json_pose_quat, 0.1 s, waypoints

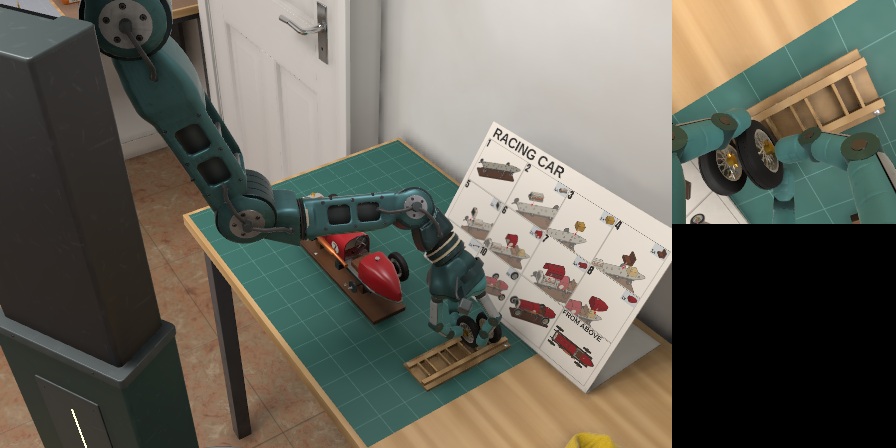R 290 -403 57, -10 -18 -98, 0 98 -18, 36, tips 0 -38 152, 2 1 139, -33 19 152. Base. Camera -577 -641 997, 69 37 -62, 47 -88 -2
{"arm": {"position": [0.290, -0.403, 0.057], "rotation": [0.049, -0.002, -0.995, 0.089], "gripper": 0.036, "thumb": [0.000, -0.038, 0.152], "index": [0.002, 0.001, 0.139], "middle": [-0.033, 0.019, 0.152]}, "base": [0.000, 0.000, 0.000]}

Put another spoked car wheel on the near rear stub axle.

{"arm": {"position": [0.290, -0.403, 0.065], "rotation": [0.049, -0.001, -0.995, 0.090], "gripper": 0.021, "thumb": [0.000, -0.007, 0.140], "index": [0.001, 0.001, 0.140], "middle": [0.004, -0.002, 0.133]}}
